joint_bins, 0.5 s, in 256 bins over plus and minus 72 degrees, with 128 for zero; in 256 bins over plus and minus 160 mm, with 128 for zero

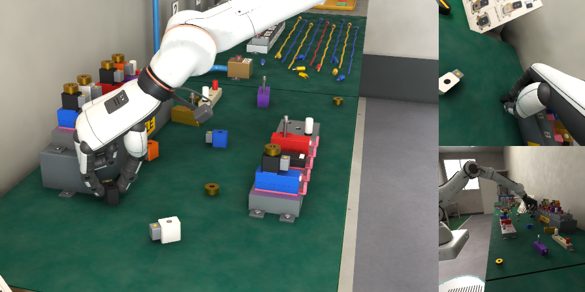R joints -28 41 74 -21 31 -15, 769 353 33, 17 -22 -96, 78 63 -1, 5, tips 22 48 177, 22 86 178, 9 62 94, -14 57 83, -30 58 75. Torso joints 396. Base. Camera 350 1157 517, 24 -88 -41, -96 -27 2

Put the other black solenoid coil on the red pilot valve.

127 119 123 123 145 126 0 128 128 128 128 128 128 128 130 126 128 129 127 127 129 127 128 128 128 128
